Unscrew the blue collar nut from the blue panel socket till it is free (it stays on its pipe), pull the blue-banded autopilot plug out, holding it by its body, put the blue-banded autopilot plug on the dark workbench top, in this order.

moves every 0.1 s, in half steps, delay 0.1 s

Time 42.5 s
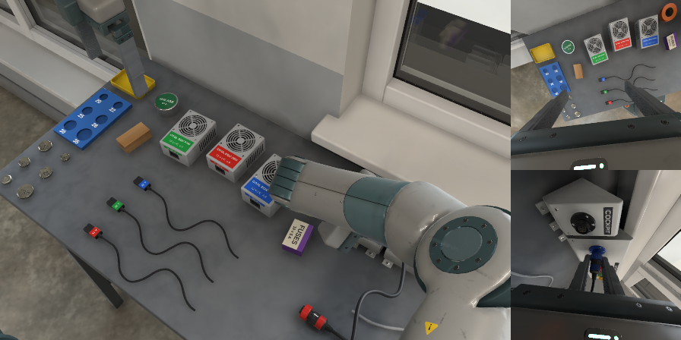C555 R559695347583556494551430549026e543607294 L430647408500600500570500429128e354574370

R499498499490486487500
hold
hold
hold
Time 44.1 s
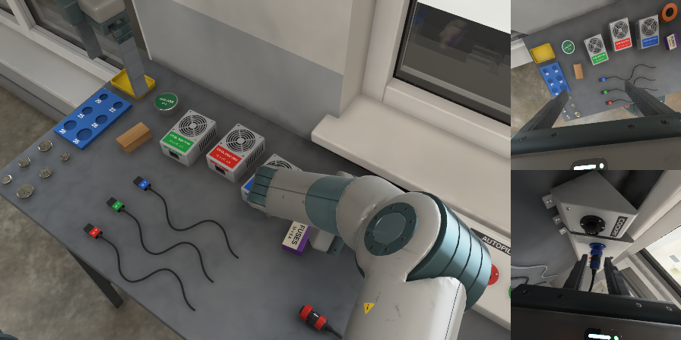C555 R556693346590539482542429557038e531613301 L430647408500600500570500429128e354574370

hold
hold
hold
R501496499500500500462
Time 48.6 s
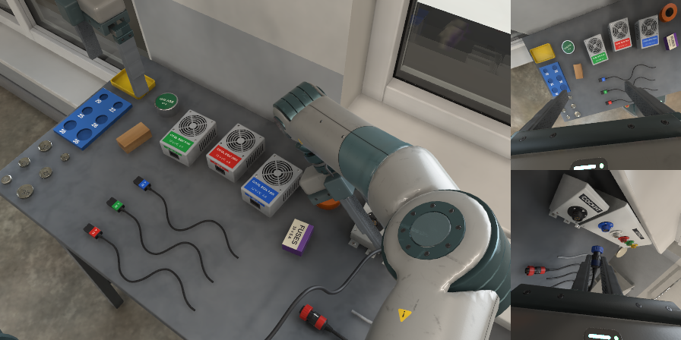C555 R542685341548574453580441489021e538606297 L430647408500600500570500429128e354574370

R470506501529540516500
R469508502528540515500
R469508502530540513500
R470510504531540512500
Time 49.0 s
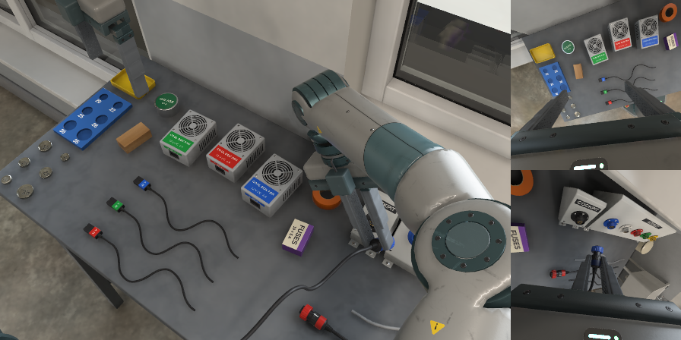C555 R538686342532585457578451462021e544605293 L430647408500600500570500429128e354574370

R470512504532538510500
R473514504532538510500
R473516504534536509500
R473520504535536508500
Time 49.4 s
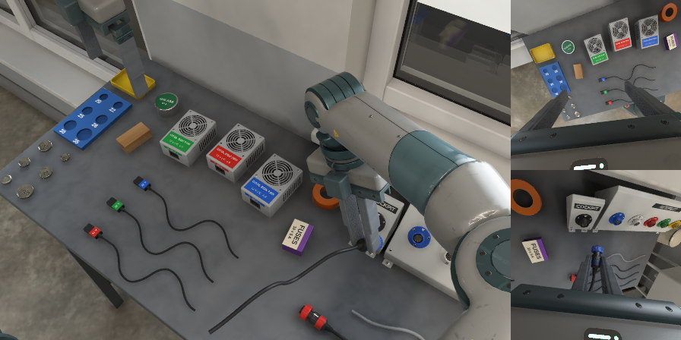C555 R533689343519593468570464438021e552604288 L430647408500600500570500429128e354574370

R475524502537534506500
R476526504538534502500e547512462
R477530503540532501500
R480536503541530496500
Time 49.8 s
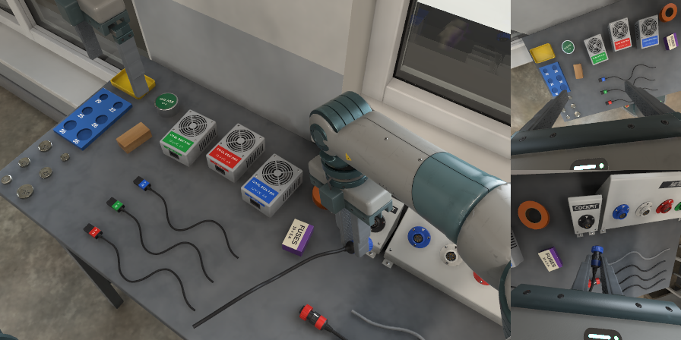C555 R529693344514598486556480419021e560605282 L430647408500600500570500429128e353574370

R483540503541526491500
R486546503541522482500
R487552501538516476500
R492556500534510469500
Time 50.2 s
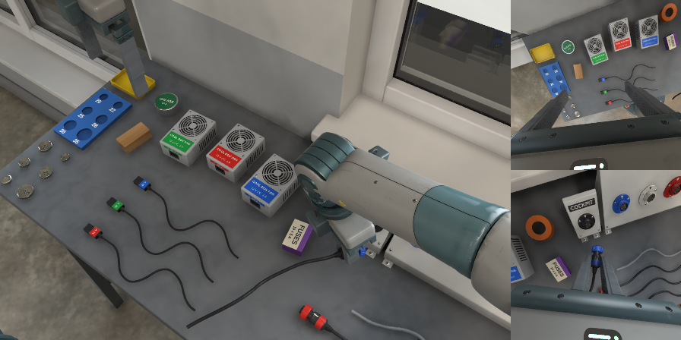C555 R527701345522597506543496410020e562606279 L430647408500600500570500429128e353574370

R494554500529506464500
R499546499523502464500
R499536499517500466500
R500526497512500475500
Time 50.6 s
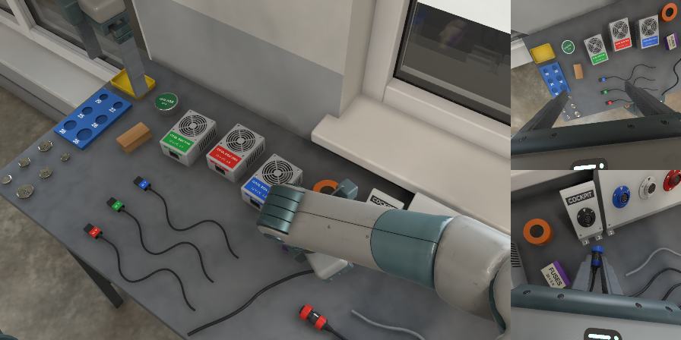C555 R526710345541589519541500409020e556608285 L430647408500600500570500429128e354574370

R500518497509500483500
R500510497504500490500
hold
hold
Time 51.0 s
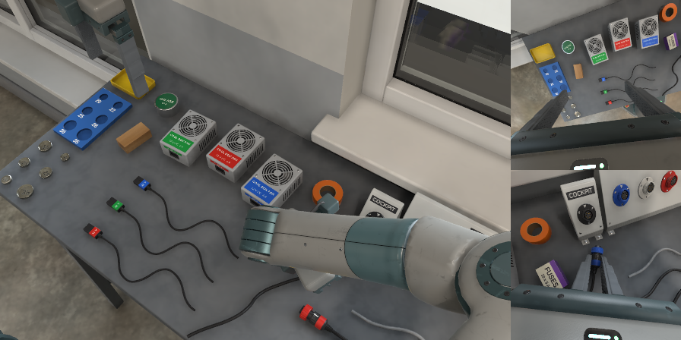C555 R526712345548585522541500409020e552610288 L430647408500600500570500429128e354574370

hold
hold
R500498497501500501530
hold
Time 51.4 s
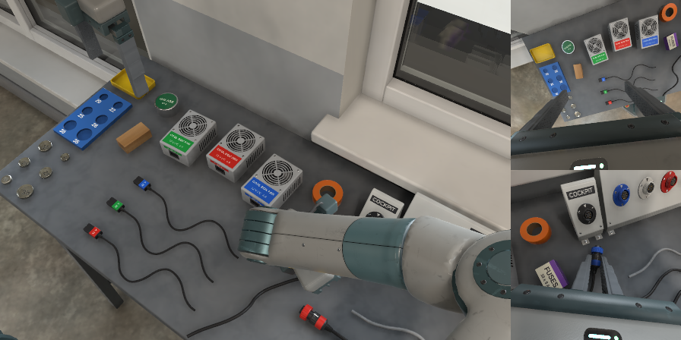C555 R526712345548585522541500409022e552610289 L430647408500600500570500429128e354574370

hold
hold
R499496499
R500486497
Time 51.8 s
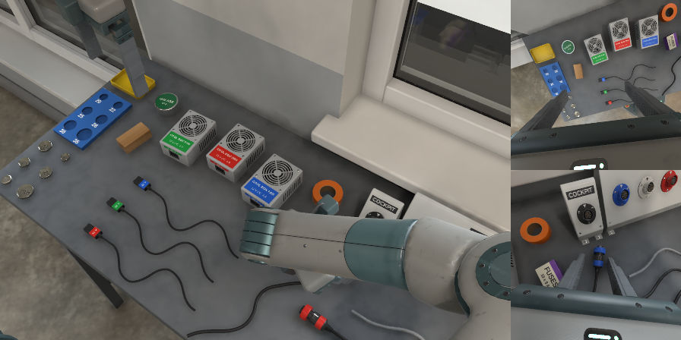C555 R526712345548585522541500409050e553610288 L430647408500600500570500429128e354574370

R500470497501500499507
R499444496
R496422496500500500511
R493402493
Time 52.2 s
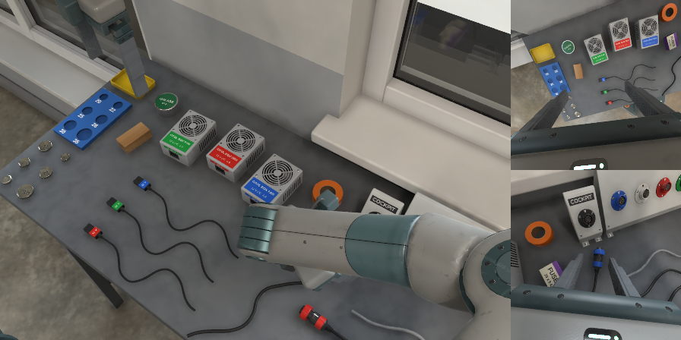C555 R526705345548585522541501409063e553605287 L430647408500600500570500429128e354574370

R490394493499500499505
R487394490e490422484
R485400490
R486418491
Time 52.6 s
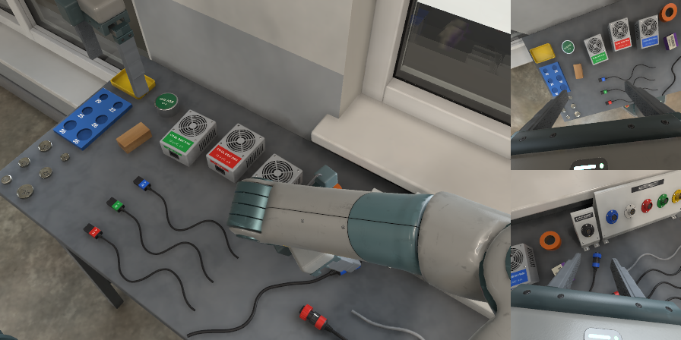C555 R524688344548585522541500409068e552592284 L430647408500600500570500429128e354574370

R490440493
R494466494
R499484496500500500503
hold
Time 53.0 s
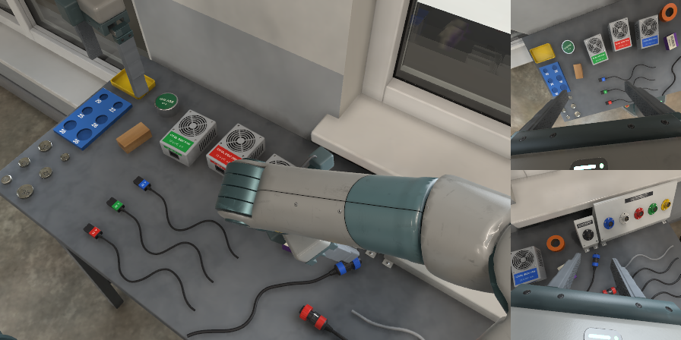C555 R523681344548585522541500409071e552587283 L430647408500600500570500429128e354574370

hold
hold
hold
hold
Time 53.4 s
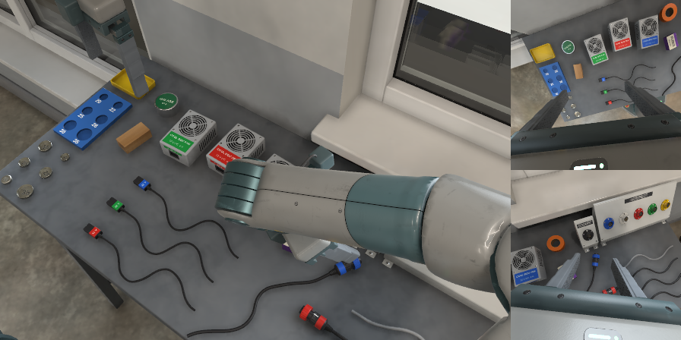C555 R523681344548585522541500409071e552587283 L430647408500600500570500429128e354574370

hold
hold
hold
hold
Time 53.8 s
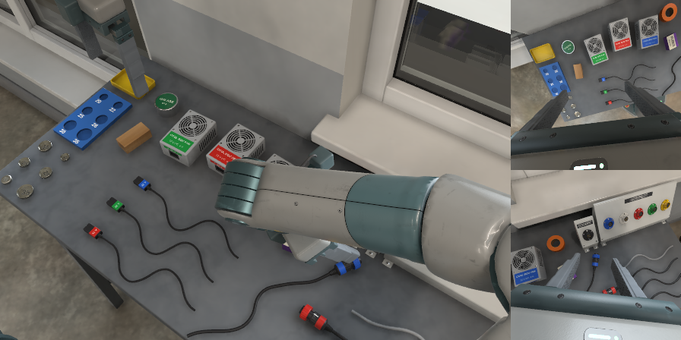C555 R523681344549585522541500409071e552587283 L430647408500600500570500429128e354574370

done
